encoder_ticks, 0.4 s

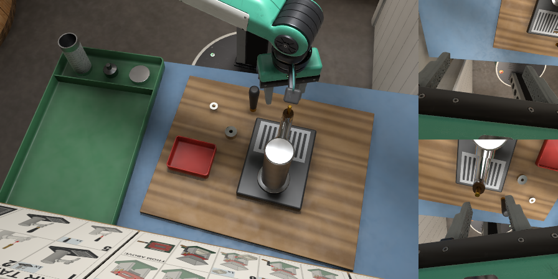R joints 87 -9 -97 70 -91 83 -124, 552 191 1060, 0 0 -100, 40 -92 0, 50. L joints 135 -13 129 108 -130 -59 -68, 499 470 1219, 0 0 -100, 0 -100 0, 110. Torso joints 781. Camera 1019 225 1785, -41 -19 -89, -30 95 -6
3034,1947,948,2850,1011,2993,636,50,3585,1898,3514,3281,566,1380,1277,110,781

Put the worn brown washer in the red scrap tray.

3020,1917,942,2808,1003,2981,627,50,3585,1897,3514,3281,565,1379,1277,110,781
